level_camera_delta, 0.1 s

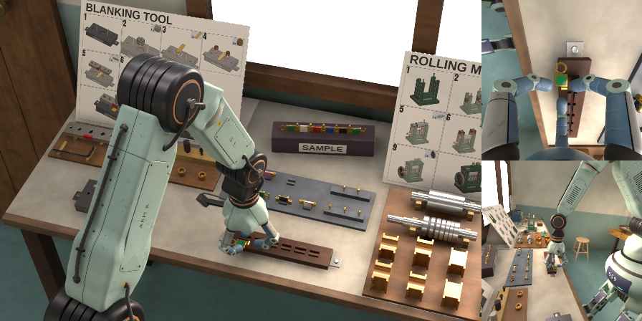R -54 1351 1031, 0 100 0, 75 0 67, 30, tips 0 -24 133, 20 12 133, -19 11 131. Camera 2171, -4 73 69, 100 5 0

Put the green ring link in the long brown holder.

R500497500500500500501t500499500i500500500m499500501
